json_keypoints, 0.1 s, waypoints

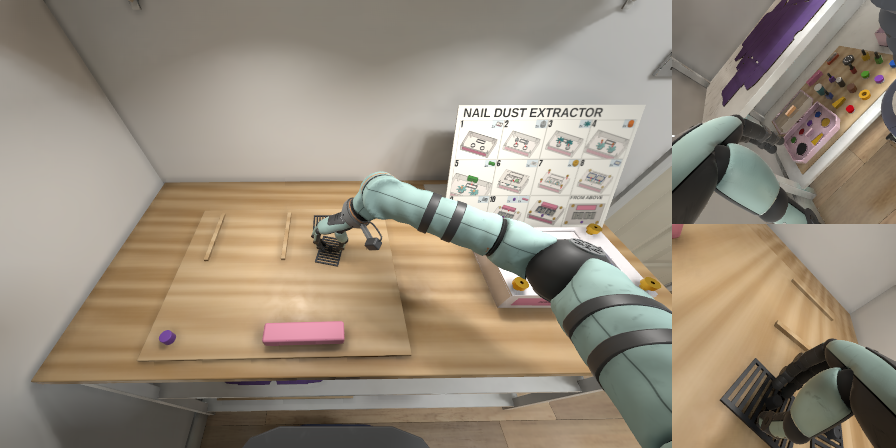R 529 14 824, 0 0 -100, 22 97 0, 25, tips 13 21 104, 18 57 105, 4 58 105. L 70 332 469, 0 0 -100, -100 0 0, 81, tips 13 10 103, 18 -89 104, 3 -89 105. Base. Head 0 38. Camera 174 1 1312, 66 0 -75, 0 -100 0
{"right": {"points": [528.6, 13.3, 944.3, 523.6, -7.8, 824.2, 533.5, 35.6, 824.4], "thumb": [12.7, 20.6, 104.1], "index": [17.8, 57.5, 104.9], "middle": [3.7, 58.1, 105.0]}, "left": {"points": [70.4, 331.5, 588.9, 19.7, 331.7, 469.0, 120.3, 331.6, 468.7], "thumb": [12.7, 10.3, 103.3], "index": [17.8, -89.0, 104.3], "middle": [3.4, -89.5, 105.3]}, "base": [0.0, 0.0, 0.000], "head": [0.000, 0.662]}

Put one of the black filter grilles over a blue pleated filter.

{"right": {"points": [528.4, 12.8, 944.3, 523.7, -8.4, 824.2, 533.2, 35.1, 824.5], "thumb": [12.8, 20.6, 104.1], "index": [17.7, 57.2, 105.5], "middle": [3.2, 57.3, 105.0]}, "left": {"points": [70.2, 331.9, 588.8, 19.7, 331.8, 468.8, 120.3, 331.7, 468.7]}, "base": [-0.1, 0.2, 0.000], "head": [-0.012, 0.660]}
